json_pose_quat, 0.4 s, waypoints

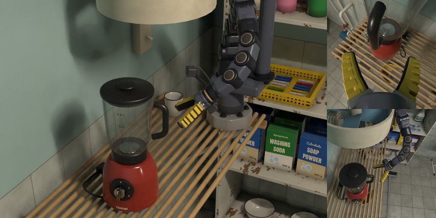R 496 42 289, 44 -68 -59, -86 -50 -6, 73. Camera 1660 614 1044, -77 -41 -49, -47 88 -1
{"arm": {"position": [0.496, 0.042, 0.289], "rotation": [0.202, 0.767, -0.455, 0.404], "gripper": 0.073}}

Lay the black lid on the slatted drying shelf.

{"arm": {"position": [0.534, 0.000, 0.393], "rotation": [0.304, 0.681, -0.524, 0.411], "gripper": 0.072}}
